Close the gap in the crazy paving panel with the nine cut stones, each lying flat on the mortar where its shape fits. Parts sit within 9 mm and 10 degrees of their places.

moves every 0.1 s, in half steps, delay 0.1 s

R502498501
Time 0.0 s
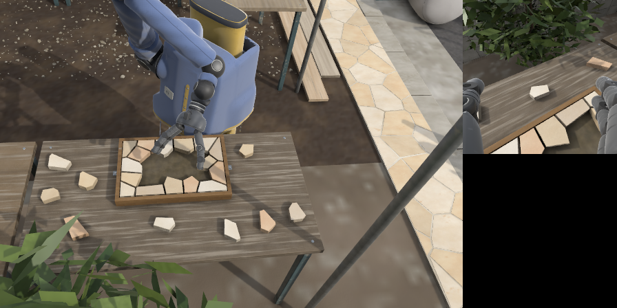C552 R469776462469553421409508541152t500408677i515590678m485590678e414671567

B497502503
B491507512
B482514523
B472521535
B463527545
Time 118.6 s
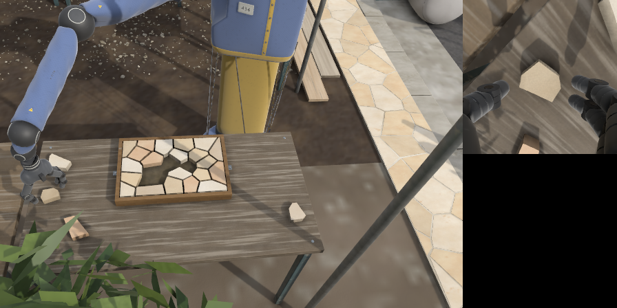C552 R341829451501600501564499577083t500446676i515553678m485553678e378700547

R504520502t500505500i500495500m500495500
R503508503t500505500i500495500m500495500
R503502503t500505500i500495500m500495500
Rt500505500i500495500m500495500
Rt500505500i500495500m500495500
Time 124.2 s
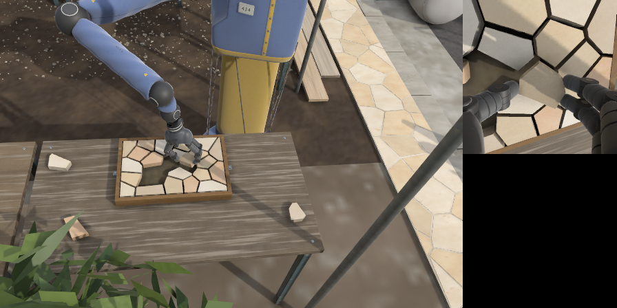C552 R473819493522597494597478489058t500459676i515541678m485541678e371704557

R502498501
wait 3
R504498502
R504502500499502502500
R504506500
R502506501
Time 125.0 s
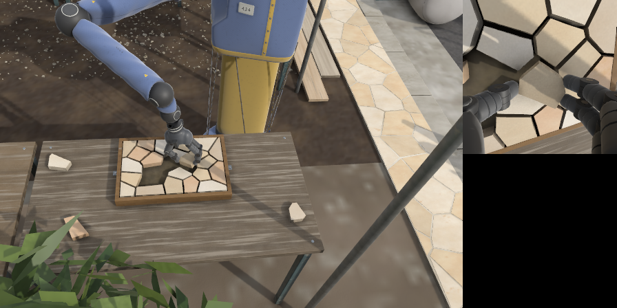C552 R473820493521597494597478489058t500459676i515541678m485541678e371705557

R501506503
R501504503
R502506501
R502506501
R502506501
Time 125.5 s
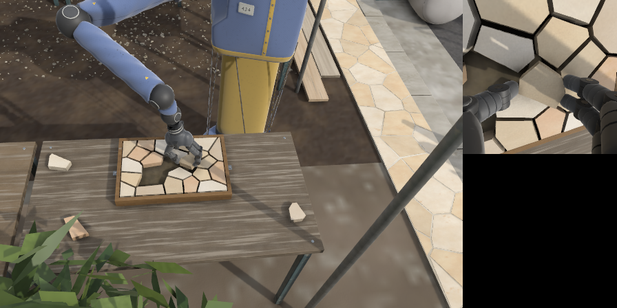C552 R473822493521598494597478489058t500459676i515541678m485541678e371706556

R502506501
R501506503
R503506503
R503506503
R502506501
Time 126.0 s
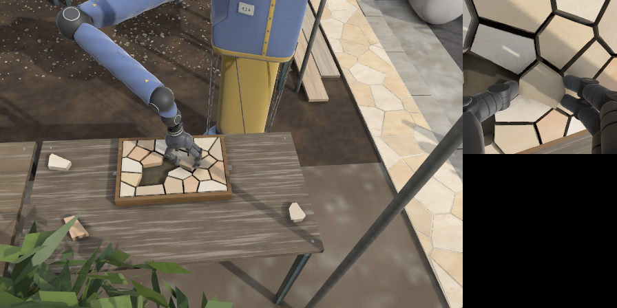C552 R473825492521598494597478489058t500459676i515541678m485541678e372707556

R502504501
R502502501
R501500503e500496500
R501500503
R504500502
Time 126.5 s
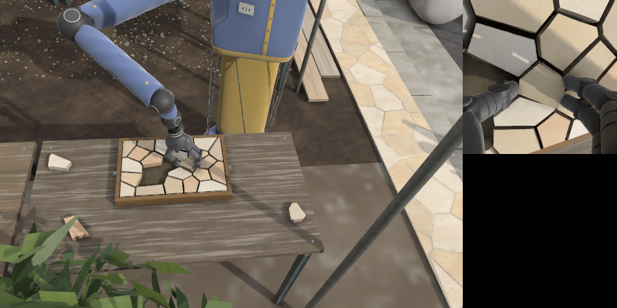C552 R473827493521598494597478489058t500459676i515541678m485541678e372708556

R504502502
R502502501
R502496501
R501496503
hold
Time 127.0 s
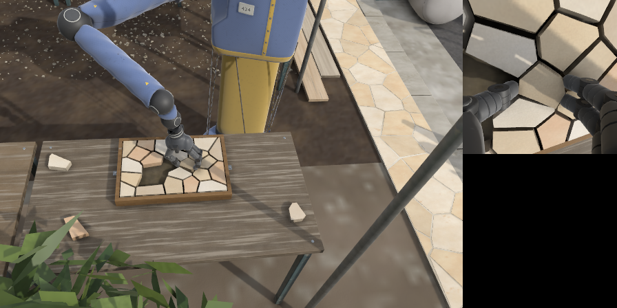C552 R474828492522597494597478489058t500459676i515541678m485541678e372708556

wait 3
Rt500516497i500487498m500487498
Rt500506499i500495499m500495499
Rt500499500i500501500m500501500
R502498501t500498500i500502500m500502500
Rt500498500i500503500m500503500
Rt500497500i500504500m500504500
Rt500496500
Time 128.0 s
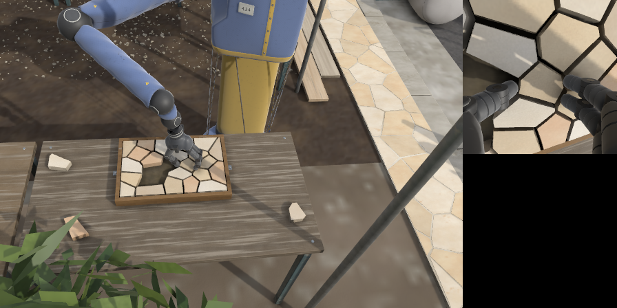C552 R474828492521598494597478489062t500457676i515542678m485542678e372708556

hold
Rt500498500
hold
hold
R502472501t500494500i500506500m500506500
R509450500
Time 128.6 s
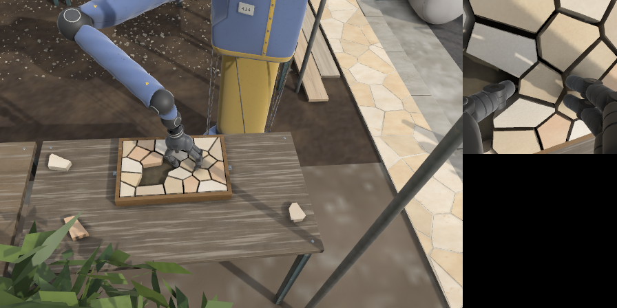C552 R473828493521598494597478489071t500453676i515546678m485546678e372708556

R536444487496496505500
R569456477490492509500
R593466466481490514500e564484419
R598478464475490517500e573486412
R601484463469490517500
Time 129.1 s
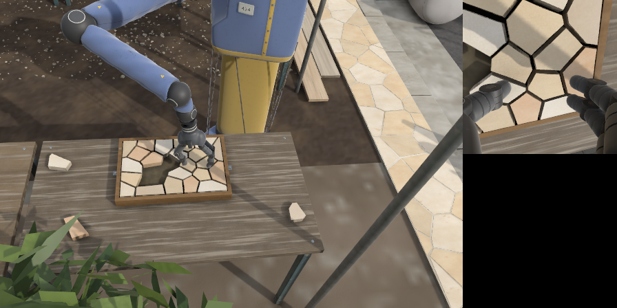C552 R487817487515598485599484496081t500447676i515552678m485551678e379704546

R598488466468492514500
R599492469467492510500
R602494466469490506500e580514437
R603496464477488503500e579512443
R602494461487488501500e574512449
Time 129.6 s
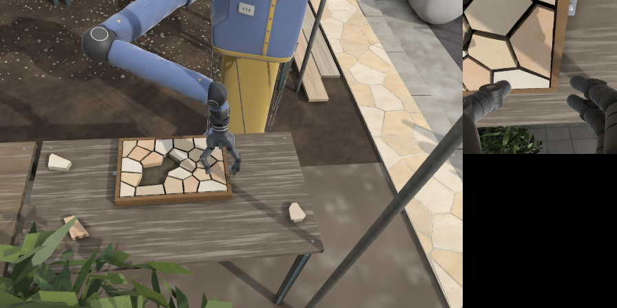C552 R513815476508592461600494507081t500447676i515552678m485552678e401704525

R603498460494486499500e574518456
R601498459496486498500e572512459
R603500460496486498500
R600500461498486499500
R600502461504486500500
